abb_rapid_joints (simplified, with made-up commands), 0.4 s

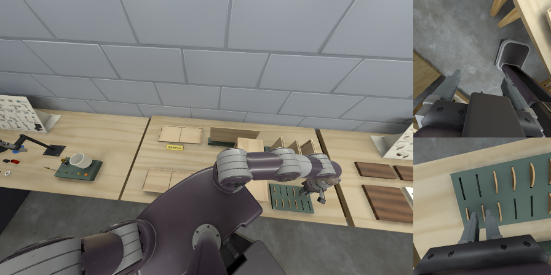R joints 121 90 8 43 -15 42 -70, -237 -601 838, -13 11 -99, 65 76 0, 19. L joints 81 9 34 119 0 18 -81, 102 462 1080, 0 0 -100, 1 -100 0, 94. Torso joints 876. Base. Head -34 60. Camera -7 -39 1735, 41 -28 -87, -57 -82 0
T_ROB_R: MoveAbsJ [121.4,89.9,7.6,42.7,-14.6,42.4,-70.1], v10, fine, tool0;
T_ROB_R: g_MoveTo 18.5;
T_ROB_L: MoveAbsJ [81.0,8.9,34.0,118.6,0.3,18.4,-80.9], v10, fine, tool0;
T_ROB_L: g_MoveTo 94.0;
Set_torso [875.8];
Set_base [0.0,0.0,0.0];
Set_head [-34.4,60.1];

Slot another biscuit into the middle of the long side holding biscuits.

T_ROB_R: MoveAbsJ [121.3,90.9,7.6,42.1,-14.6,42.1,-69.7], v10, fine, tool0;
